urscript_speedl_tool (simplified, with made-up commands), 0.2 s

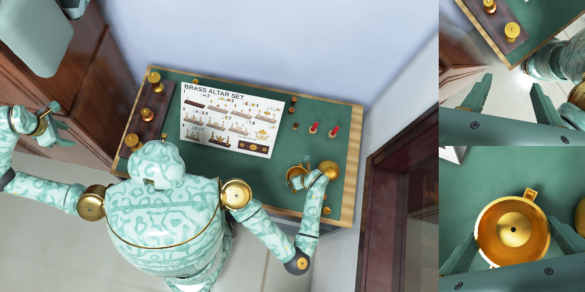R 303 1392 368, -12 94 32, 94 0 35, 100. L -535 1034 425, 28 95 15, 45 1 -89, 58. Base. Camera 1444, -2 94 35, 100 2 0

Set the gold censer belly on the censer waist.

right: speedl(in_tool([0.012, 0.000, -0.033, 0.00, 0.00, 0.00]), a=5)
right: rq_move(46)
left: speedl(in_tool([0.000, 0.000, 0.000, 0.00, 0.00, 0.00]), a=5)
left: rq_move(121)
set_base([0.000, 0.000, 0.00])
